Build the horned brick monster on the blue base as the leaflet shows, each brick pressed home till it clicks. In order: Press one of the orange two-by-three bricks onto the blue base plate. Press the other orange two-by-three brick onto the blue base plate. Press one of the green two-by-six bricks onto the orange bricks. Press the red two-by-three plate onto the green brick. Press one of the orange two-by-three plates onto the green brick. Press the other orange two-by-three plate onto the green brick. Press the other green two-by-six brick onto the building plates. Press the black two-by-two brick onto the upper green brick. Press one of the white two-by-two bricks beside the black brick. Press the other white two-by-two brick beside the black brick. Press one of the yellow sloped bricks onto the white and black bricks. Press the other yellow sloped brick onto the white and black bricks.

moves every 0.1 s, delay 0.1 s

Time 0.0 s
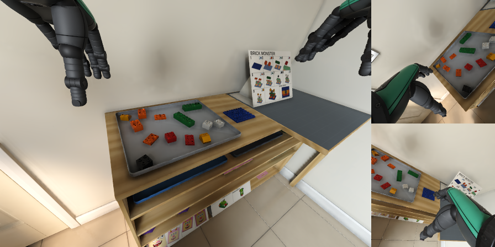C536 R574507321500600500479500598096t515488623i521606624m504606625r487607622l472604602e622505239 L466521303500600500520500402096t515512623i521394624m504394625r487393622l472396602e398501242 E486515

hold
R500497499 L500497499
R500491498e500491497 L500491498e501501505
R501484497501500500500e501482494 L501484498501500500500e502498507
R501478497e501474491 L501479497e503491504
R501475497e499470492 L501475497e504488503
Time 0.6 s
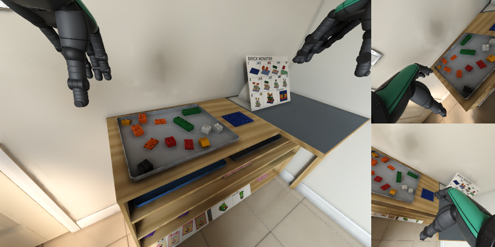C534 R573508323500600501478499598096t515488623i521606624m504606625r487607622l472604602e621505241 L465522306500600501521501402096t515512623i521394624m504394625r487393622l472396602e398507247 E486515

R500473498e498468492 L500473499500500501500e506487503
R500477500e499470492 L500477500e505486501
R500480501e500473493 L500481500e503485498
R500480500e500474494 L500481500e503485497
R500481500e500474494 L500481500e503485497
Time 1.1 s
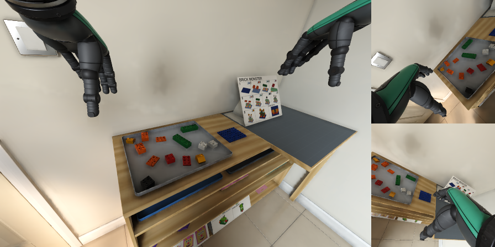C530 R572511331500600501478499597096t515488623i521606624m504606625r487607622l472604602e618504245 L463524313499600501521501402096t515512623i521394624m504394625r487393622l472396602e399515254 E486515

R500481500e500474494 L500481500e503485497
R500482500e500475494 L500482500e503485497
R499481500e500475495 L499481500e503485497
R499480501e500474495 L499481500e503485497
R500479501e499472495 L500479501e504484498
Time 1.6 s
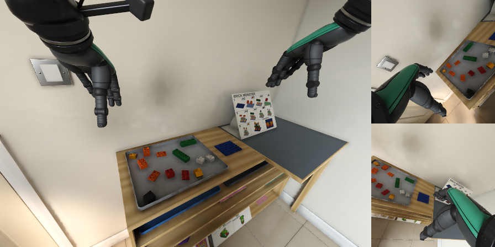C526 R569515339500600501477499597096t515488623i521606624m504606625r487607622l472604602e616505250 L461529320499600501522501402096t515512623i521394624m504394625r487393622l472396602e400521260 E486515

R500480501e499473495 L500480501e505485498
R500481501e499475496 L500481501e504486498
R500482501e499476497 L500482501e504487499
R500482501e499476497 L500482501e505489500
R500484501500500500500e500477498 L500485501e505491500
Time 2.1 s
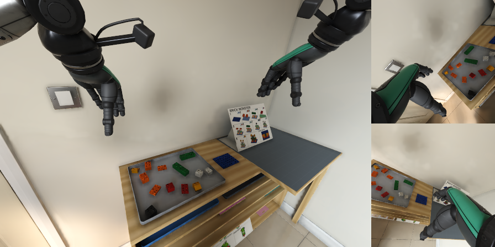C523 R568519346500600501477499597096t515488623i521606624m504606625r487607622l472604602e614504255 L460532327500600501522501402096t515512623i521394624m504394625r487393622l472396602e401527265 E486515

R499489501e501481499 L500490501499500500500e504494500
R499495501 L499496501e505500503
R500500501 Le503504503
R500501501499500500500
hold
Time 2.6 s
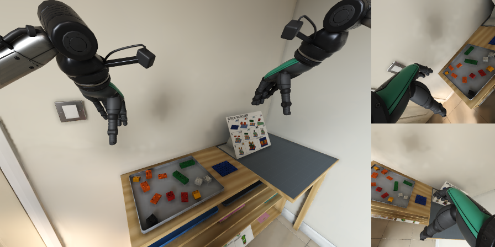C522 R567523349500600500477500597096t515488623i521606624m504606625r487607622l472604602e613505257 L459536330500600499522499402096t515512623i521394624m504394625r487393622l472396602e402533268 E486515

hold
hold
Rm500497500
Ri498500500m500480498r500487501l500497502
Ri496500500m501453483r500460494l502476507
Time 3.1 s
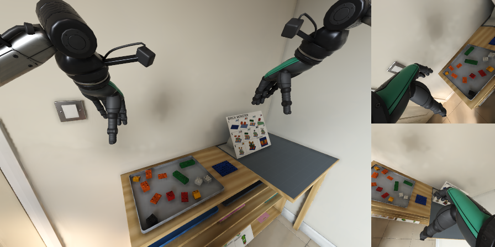C522 R567522349500600500477500597096t515488623i521606624m504599625r487603622l472604603e613505257 L459536330500600500522500402096t515512623i521394624m504394625r487393622l472396602e402533268 E486515

Ri495500500m502445459r502440468l506444494
Rm502463455r503451451l507440465
Ri498500500m501486469r503478455l504465454
Rl501493468
Rl500501487
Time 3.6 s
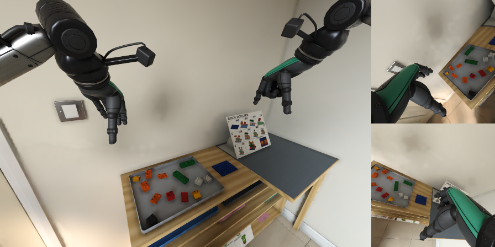C522 R567522349500600500477500597071t515488623i515605624m506543576r490540569l478538565e613505257 L459536330500600500522500402096t515512623i521394624m504394625r487393622l472396602e402533268 E486515

Rr500500497l501500495
Rl501500497 B502500506
B507500520
B513500536
B518500550
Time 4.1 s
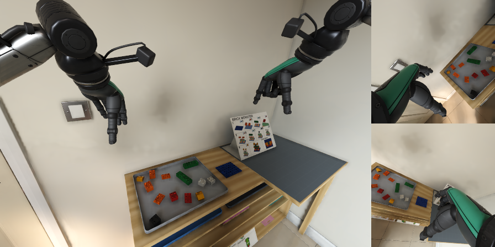C521 R567522349500600501477499597071t515488623i515606624m506543575r490540566l479539560e613505258 L459536330499600500522500402096t515512623i521394624m504394625r487393622l472396602e401533269 E486515

B522501560
B523501565
B522501564
B520501558
B516501547
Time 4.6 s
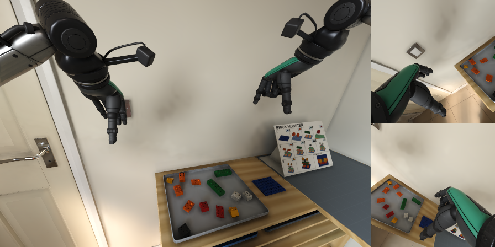C522 R567522349500600500477500597071t515488623i515606624m506543575r490540566l479539560e613505257 L459536330500600499522500402096t515512623i521394624m504394625r487393622l472396602e402533268 E486515

B511500531
B505500514
hold
hold
hold
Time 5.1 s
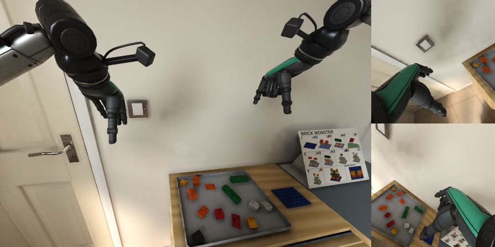C522 R567522349500600500477500597071t515488623i515606624m506543575r490540566l479539560e613505258 L459536330500600500522500402096t515512623i521394624m504394625r487393622l472396602e402533269 E486515

hold
hold
E491506
E467523
E435545
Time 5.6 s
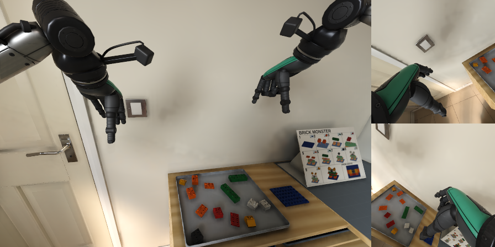C523 R562522351500600500473500596071t515488623i515606624m506543575r490540566l479539560e612505262 L455535328500600500526500403096t515512623i521394624m504394625r487393622l472396602e400532264 E484517

E408564
E397571
E409563
E439542
hold
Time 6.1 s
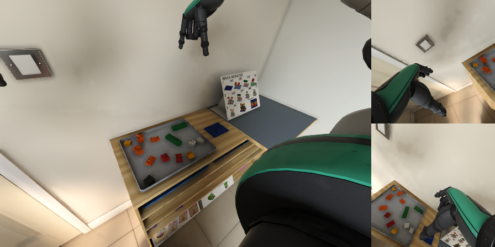C540 R499515367500600500433500574071t515488623i515606624m506543575r490540566l479539560e584498310 L413529299500600499566500425096t515512623i521394624m504394625r487393622l472396602e393526217 E457535

hold
hold
hold
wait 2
R496507499t500502501i500498501
R491516497t500507502i500493502
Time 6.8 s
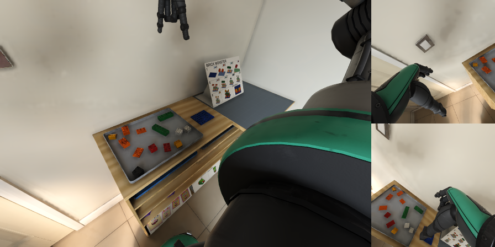C542 R493514367500600500430500571071t515488623i515606624m506543575r490540566l479539560e580497314 L410528295500600499569500428096t515512623i521394624m504394625r487393622l472396602e394525213 E455537

R485528496499499501500t500512501i500488501
R480536495498499502500t500513500i500489500
R478540495498499503500t500509500i500492498
R478540494498499503500i499491489
R478539494498499502500i500488483
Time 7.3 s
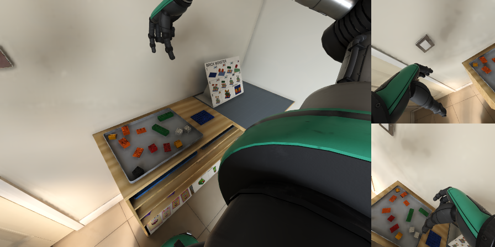C542 R483532365498600498429500570047t515504627i515589624m506543575r490540566l479539560e579501317 L410528295500600499569500428096t515512623i521394624m504394625r487393622l472396602e394525213 E455537

R478539494498499502500t500500497i501490485
R478540494498499503500t500505493
R479540495498499503500t501510485i501497498
R479540495498499502500t500510484i500497500
R478540495498499502500t500510489i500498500
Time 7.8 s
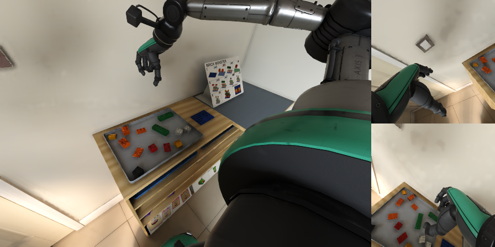C542 R471554362494600494427500569031t516513614i516575608m506543575r490540566l479539560e571501322 L411528295500600499569500428096t515512623i521394624m504394625r487393622l472396602e394525213 E455537

R477539495498499503500t500503502i501494499m500500499r500500499l500500499
R478539495498499503500t500500499i500499500r499500500l499500500
R478539495498499503500t500500499i500499500l499500500
R478539495498500503500t500508496i501494498m501500498r500501499l500500499
R478540495498500502500t500499498i500502500m501500500r500500501l501500500
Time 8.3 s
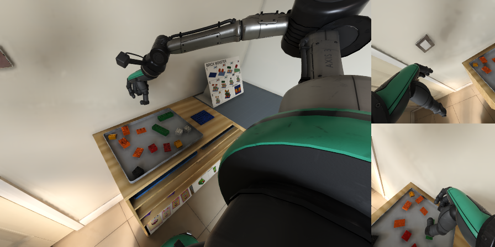C542 R459576359491599489426500567024t516518608i517572607m506543574r490540566l478539559e558501327 L411528295500600499569500428096t515512623i521394624m504394625r487393622l472396602e394525213 E455537

R478540495498499502500t501501498i500502500m500500501r500500501
R477539495499499503500t500498499i499505501e470513511
R477539495499499503500e473520512
R478539496498499503500
R478539497498499502500
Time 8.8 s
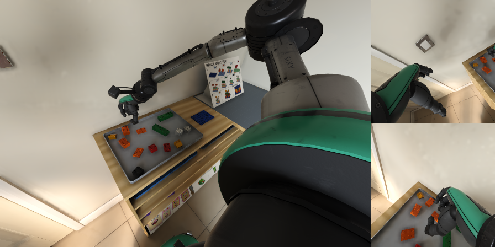C542 R446598356488598485424501565024t516520606i516574607m506543574r490540566l479539560e542508333 L410528295500600499569500428096t515512623i521394624m504394625r487393622l472396602e394525213 E455537

R479539496499499502500
R481539496499499503500
R487531498
R494520501
R498511501500501501500
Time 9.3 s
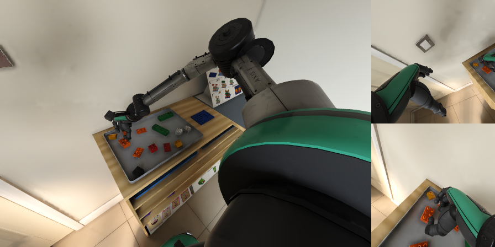C542 R438617353485597482423501564024t516520606i516574607m506543574r490540566l479539560e530520336 L411528295500600499569500428096t515512623i521394624m504394625r487393622l472396602e394525213 E455537

R499505501
hold
hold
hold
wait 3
R500499499
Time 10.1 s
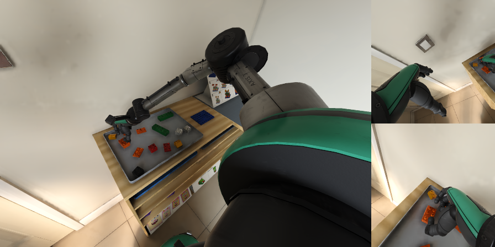C542 R437619354484597482424500564024t516520606i516574607m506543574r490540566l479539560e530521336 L411528295500600499569500428096t515512623i521394624m504394625r487393622l472396602e394525213 E455537

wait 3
R501501500500499500500
R501503501
R502504501
R503505501
R502505500
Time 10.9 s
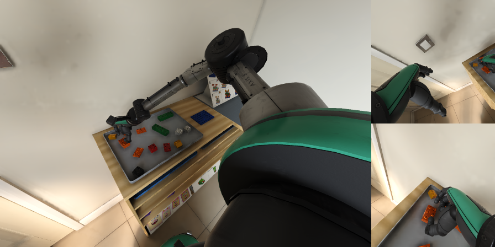C542 R438621354485597481423500564024t516520606i516574607m506543574r490540566l479539560e531522336 L411528295500600499569500428096t515512623i521394624m504394625r487393622l472396602e394525213 E455537

R501505500
R501505500
R500505500e496499499
R500506500
R500505500
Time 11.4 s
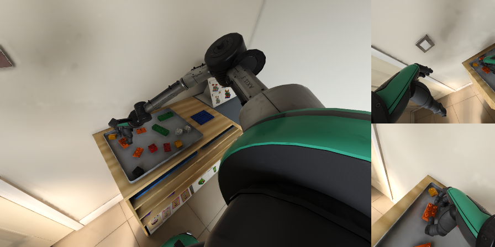C542 R438624354485597482423500564024t516520606i516574607m506543574r490540566l479539560e529524336 L411528295500600499569500428096t515512623i521394624m504394625r487393622l472396602e394525213 E455537

R500505500e495500499
R500504500e492497498
R500503500e493497498
R501505500e495500499
R500504500e495500499
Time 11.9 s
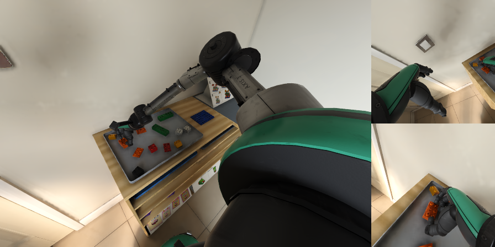C541 R438627354485597481423500564024t516520606i516574607m506543574r490540566l479539560e526524336 L410528295500600499569500428096t515512623i521394624m504394625r487393622l472396602e394525213 E455537

R501505500e495500499
R500500500t501500501e501500500
Ri500500501
hold
hold
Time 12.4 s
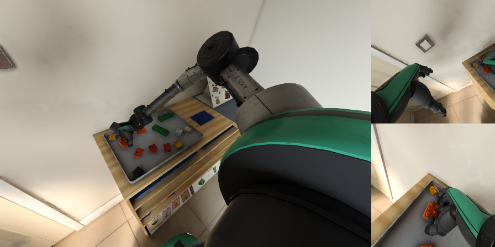C541 R438627354485597481423500564024t517520606i516574607m506543574r490540566l479539560e526523336 L410529295500600499569500428096t515512623i521394624m504394625r487393622l472396602e394525213 E455537

hold
Rt499500500
Rt500505500i500496500
Ri500495500
Ri500495500
Rt499499500i500499500
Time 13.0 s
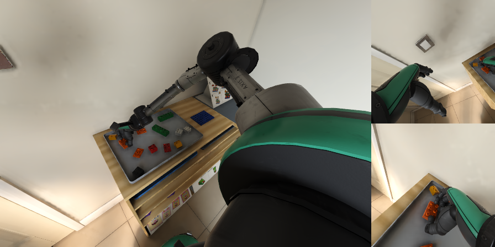C541 R438627354485597481423500564019t517523607i517571608m506543574r490540566l479539560e526523336 L410528295500600500569500428096t515512623i521394624m504394625r487393622l472396602e394525213 E455537

Rt500502499i501497499m500500499r500500499l500500499
Ri501496499m500500497r500500497l500500498
Rt500504499i501496499l501500497
R500500499i501495499m500500497r500500497
Rt500505499i501494498m500500497r500500497l501501498
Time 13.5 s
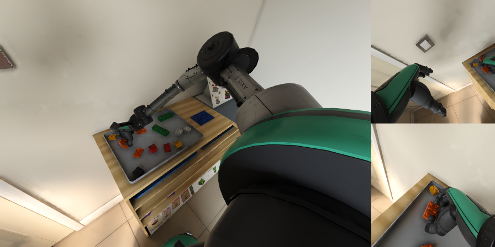C541 R438627354485597481423500564019t517523606i517570608m506543572r490540563l479539557e526524336 L410528295500600499569500428096t515512623i521394624m504394625r487393622l472396602e394525213 E455537

Rt500506499m500500497r500500497l500500498
Rt500506498i501493497m500500497r500500497l500500498
Rt500507498i501492497m500500497r500501497l500500498
Rt500508498i501491497m500500497l501501498
R500497500m500500497r500501498l500501498
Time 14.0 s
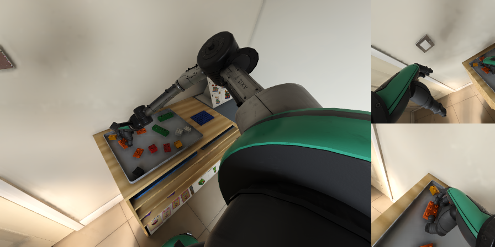C541 R438627354485597481423500564019t517523606i517570608m506543567r490540559l479540554e526523336 L410528295500600499569500428096t515512623i521394624m504394625r487393622l472396602e394525213 E455537

R500490500r500501498l500501498
R505482504t500506498i501493498m500501498
R518475511t500503499i500496499r500501499l500501499
R531476518500501500500l500501500
R540485523t500504499i501495498m500500501
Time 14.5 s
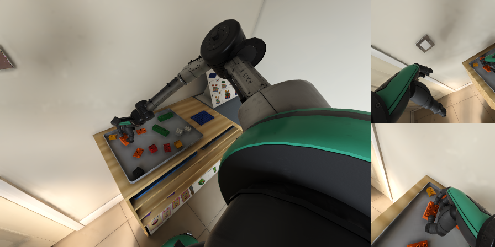C541 R443619357484597482423500564019t517523607i517570608m506544563r490542557l478541551e531513334 L410529295500600499569500428096t515512623i521394624m504394625r487393622l472396602e394525213 E455537

R545495526499502500500t500505498i501494497m500501500
R546499527499502500500t500506498i501493497r499501499
R545500526500502500500l500500499
R545500526
R545500526500501499500t501504498i501495498m500500499
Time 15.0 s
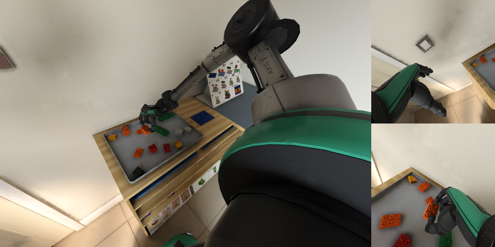C541 R467617371483597482425500567020t517523607i517570608m506545563r490543556l478542551e541508333 L410529295500600499569500428096t515512623i521394624m504394625r487393622l472396602e394525213 E455537

R545499527500502499500m500499500r500500501l501500501
R545500527500502500500t500504499m500499501
R545501526500501500500i501496498e518505501
R545500526500501500500m500500501r500500501
R545500527500502500500l500499501
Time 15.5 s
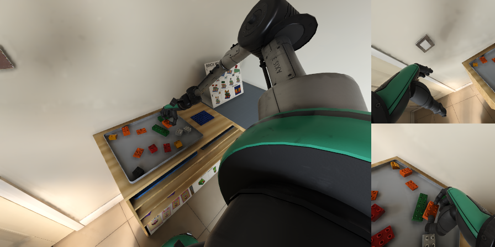C541 R492617385483597482427500568019t517523607i517570608m506544564r490543557l478542552e549507332 L410528295500600499569500428096t515512623i521394624m504394625r487393622l472396602e394525213 E455537

R545500527500502500500
R545501526500502499500i500495499m500500501
R545500526
R545500527500502500500t501505498i501494498l501500499
R545502527t501504498i501495498m500500499r500500499
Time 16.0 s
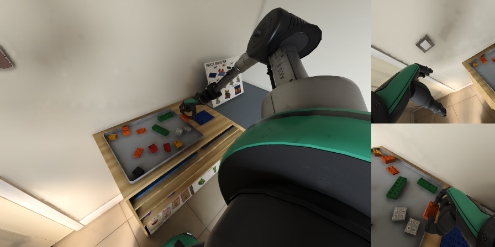C541 R517616399483597483429500570019t517523607i517570608m506544565r490543558l478541553e555513334 L410528295500600500569500428096t515512623i521394624m504394625r487393622l472396602e394525213 E455537

R544505526500502500500t500505498
R538508522t500506498i501494497l500501499
R523513513i501493497m500500499r500501499
R509514506t500507498i501492497
R501510502501501500500m500501499
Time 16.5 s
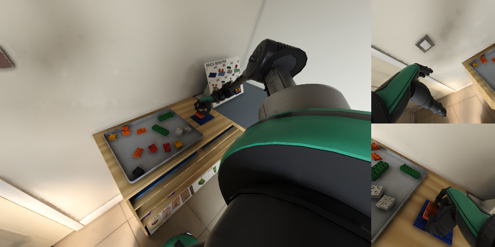C542 R535621409482597482431500572019t517523607i517570608m506544564r490543557l478542551e557526336 L410528295500600499569500428096t515512623i521394624m504394625r487393622l472396602e394525213 E455537

R500504500t500504499i501495499r500500499
R500501499t500502500i500499500
Rt500496501i500501502m500499505r500498504l501498504
Rt500502501i500497502m500498511r500497510l501497509
Rt500503501
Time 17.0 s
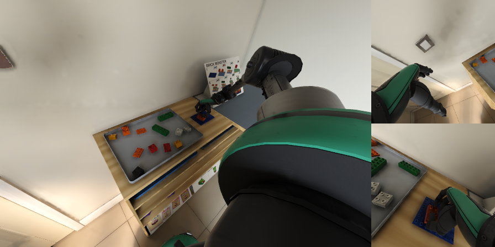C541 R535623410482597484431500573011t517527606i518563607m506544566r490542559l479540553e558527336 L410528295500600499569500428096t515512623i521394624m504394625r487393622l472396602e394525213 E455537

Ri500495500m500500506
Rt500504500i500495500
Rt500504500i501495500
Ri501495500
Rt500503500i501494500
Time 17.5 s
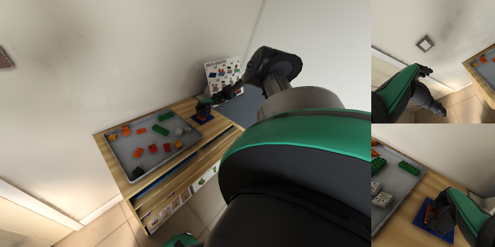C541 R535623410482597484431500573001t517534607i519557608m506543574r490540566l479539560e558527336 L410528295500600499569500428096t515512623i521394624m504394625r487393622l472396602e394525213 E455537

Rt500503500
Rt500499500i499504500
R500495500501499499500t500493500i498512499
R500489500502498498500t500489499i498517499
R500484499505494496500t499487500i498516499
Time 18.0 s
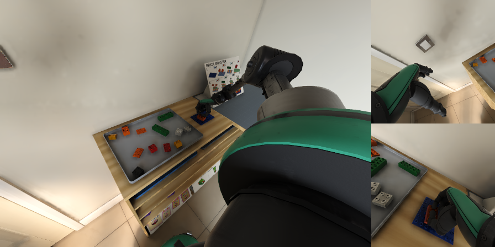C542 R535622410483597484431500572005t517532607i518561608m506544574r490540566l479539560e558524336 L410528295500600499569500428096t515512623i521394624m504394625r487393622l472396602e394525213 E455537

R500483498507491493500t499490501i499510500
R503490499509489492500t499494500
R506499500509489492500
R505507500507491494500
R502509499505494496500
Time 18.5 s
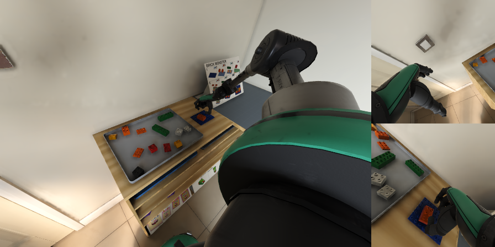C541 R537617410497600497419500559024t516520606i517574608m506544574r490540566l479539560e559519334 L410528295500600499569500428096t515512623i521394624m504394625r487393622l472396602e394525213 E455537

R501508499
R500504500
R500502500
hold
hold
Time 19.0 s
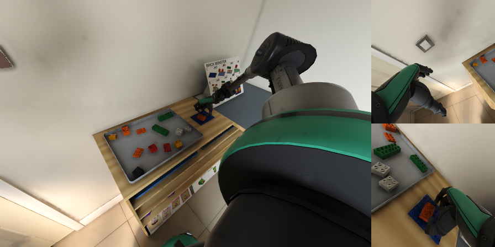C541 R538621410500600500417500556024t516520606i517574608m506544574r490540566l479539560e559520334 L410528295500600499569500428096t515512623i521394624m504394625r487393622l472396602e394525213 E455537

R500503500
R500507500
R500509499
R500508499
R500507500
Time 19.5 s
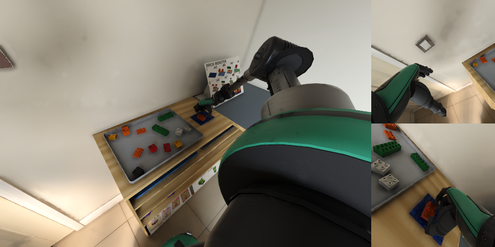C542 R537624410500600500417500556024t516520606i517574608m506544574r490540566l479539560e559523335 L410528295500600499569500428096t515512623i521394624m504394625r487393622l472396602e394525213 E455537

R500506500
R500503500
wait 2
Rt501504500i500496500
hold
Ri500496500
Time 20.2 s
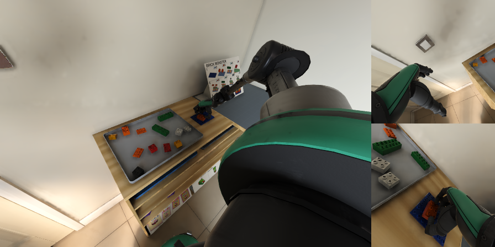C541 R537625410500600500417500556021t517522606i517571607m506544574r490540566l479539560e559524335 L410528295500600499569500428096t515512623i521394624m504394625r487393622l472396602e394525213 E455537

Rt500499500i500500501
Rt500502500i500497500m500500499r500500499l500501499
Rt500505499i501495499m500500497r500500497l501500497
Rt500507498i501493498l501500497
Rm500500497r500500497l501500497
Rt500508498i501492498m500500497r500500497l501500497
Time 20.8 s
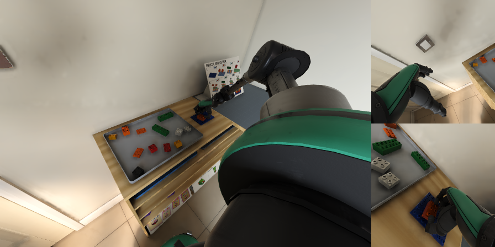C541 R537625410500600500417500556019t517523606i517570607m506544572r490540563l479539557e559524335 L410528295500600500569500428096t515512623i521394624m504394625r487393622l472396602e394525213 E455537

Rm500500497
Rm500500497r500500497l500500498
hold
Rm500500497r500501497l500500498
hold
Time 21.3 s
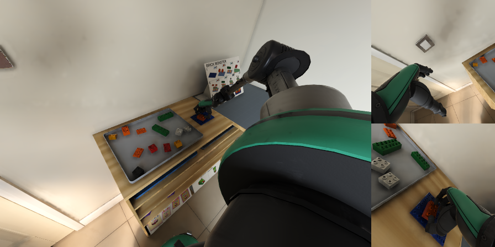C541 R537625410500600500417500556019t517523607i517570608m506544567r490540559l479539553e559524335 L410528295500600500569500428096t515512623i521394624m504394625r487393622l472396602e394525213 E455537

Rt501508497m500500497l500501498
R500499500500501499500
R500494500500503499500i501491497m500501498r500501499l500501499
R499491500500507500500
R497490499500513500500
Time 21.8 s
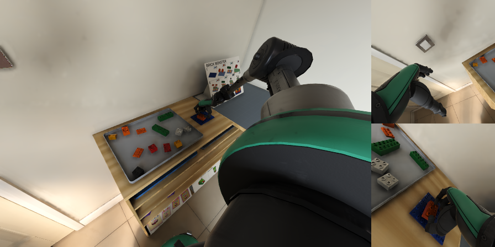C542 R537623410500600500420500561019t517523607i517570608m506545563r490541557l478540551e560521334 L410528295500600499569500428096t515512623i521394624m504394625r487393622l472396602e394525213 E455537

R496493498500514500500t500508498r499501499l500501499
R496498498500511500500
R497501499500506500500
R499502500
hold
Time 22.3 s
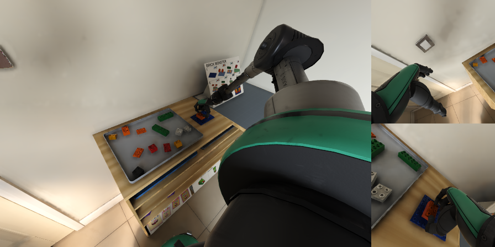C541 R536622410500600500431500573019t517523607i517570608m506545563r490542556l478541551e560517333 L410528295500600499569500428096t515512623i521394624m504394625r487393622l472396602e394525213 E455537

hold
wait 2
R500501499
R500504499
R500505499500501500500
R501505499500501501500
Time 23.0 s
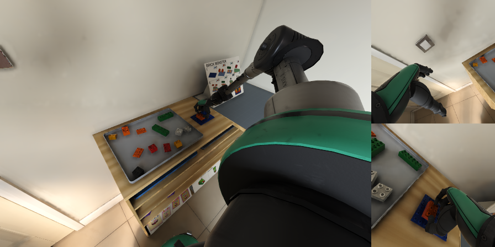C541 R536624409500600500431500573019t517523607i517570608m506545563r490542556l478541551e560518334 L410528295500600499569500428096t515512623i521394624m504394625r487393622l472396602e394525213 E455537

R501505499
R500504499
R499502499
R500503499
hold
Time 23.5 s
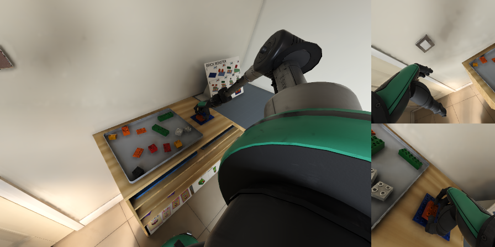C541 R536625409499600500432499573019t517523607i517570608m506545563r490542556l478541551e561519334 L410528295500600500569500428096t515512623i521394624m504394625r487393622l472396602e394525213 E455537

hold
R500503500
R500504500
hold
R499504499
R500506499
R500508499
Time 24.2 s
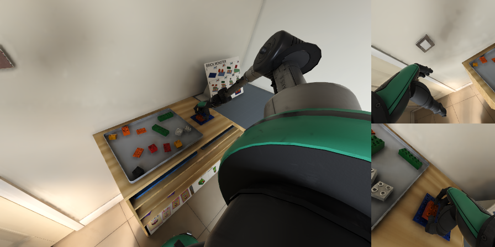C541 R535626409499600500432499573020t516523606i517570607m506545563r490542556l478541551e561519334 L410528295500600500569500428096t515512623i521394624m504394625r487393622l472396602e394525213 E455537

R501510499
R501512499
R500513498
R500501501
hold
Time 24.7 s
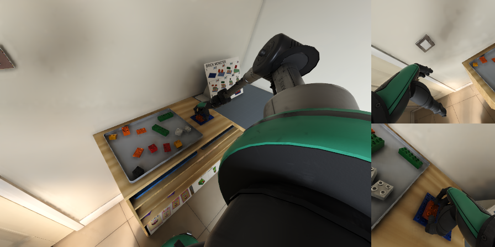C541 R535626409499600500432499573019t516523606i517570607m506545563r490542556l478541551e560520335 L410528295500600500569500428096t515512623i521394624m504394625r487393622l472396602e393525213 E455537

hold
hold
hold
hold
R500500500
hold
